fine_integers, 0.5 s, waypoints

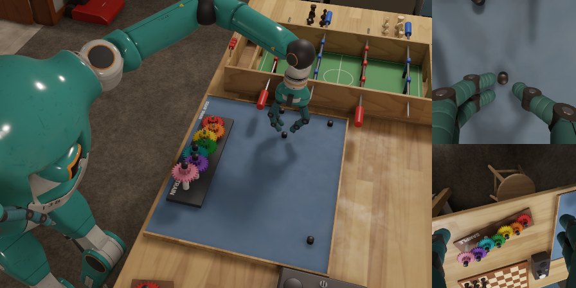R 334 -250 251, 16 23 -96, -17 96 20, 126, tips 0 -75 146, 12 74 147, -12 74 147. L 495 492 54, -4 -1 -100, 98 20 -4, 19, tips 0 19 146, 12 -17 147, -12 -18 147. Base. Camera 855 -462 952, -38 61 -70, 85 53 0
33351,-25028,25075,-2238,29335,3259,12610,0,-7490,14558,1151,7364,14674,-1151,7364,14674,49467,49162,5437,-19720,-24154,508,1914,0,1865,14569,1151,-1744,14676,-1152,-1775,14650,0,0,0

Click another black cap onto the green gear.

33347,-25029,25061,-2241,29339,3258,12610,0,-7487,14560,1151,7360,14675,-1152,7360,14675,49530,49241,2987,-19704,-24164,463,1925,0,1870,14565,1151,-1795,14634,-1152,-1786,14645,3,5,0
